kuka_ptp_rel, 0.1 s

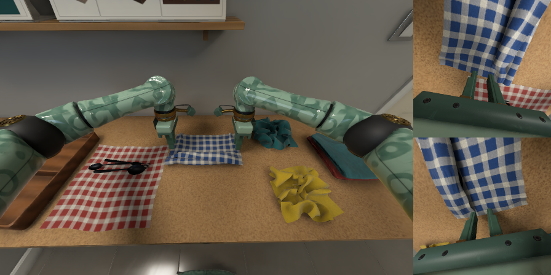R joints 93 25 -83 81 125 -116 5, 555 -121 859, -10 1 -99, 99 -1 -10, 22. L joints 93 26 -83 82 125 -117 4, 557 135 860, -10 0 -99, -99 0 10, 22. Torso joints 231. Base. Head 0 46. Camera 194 0 1266, 70 0 -72, 0 -100 0

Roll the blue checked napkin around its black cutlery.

R: PTP_REL {A1 0.26, A2 0.03, A3 -0.09, A4 -0.01, A5 -0.06, A6 0.30, A7 1.07}
L: PTP_REL {A1 0.27, A2 0.04, A3 -0.12, A4 -0.01, A5 -0.04, A6 0.29, A7 1.07}
